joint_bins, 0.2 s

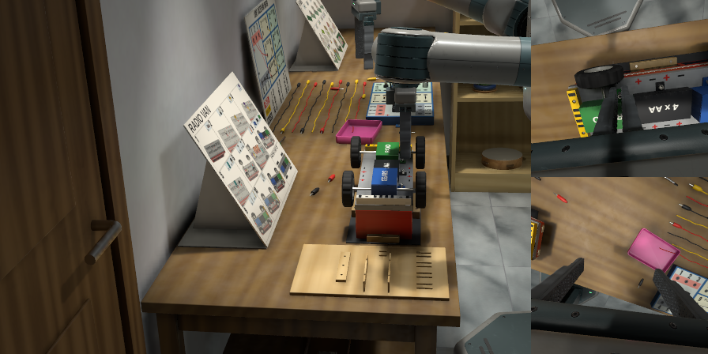R joints 109 63 -87 117 107 -104 -127, 490 -354 266, 0 0 -100, 6 -100 0, 124. L joints 100 17 -98 123 95 -81 96, 432 2 116, 0 0 -100, 16 99 0, 8. Torso joints 608. Base. Camera 718 1789 760, 3 -93 -36, -100 -1 -6

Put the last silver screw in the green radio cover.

128 128 128 128 128 128 128 247 127 128 127 128 126 129 128 0 128 128 128 128
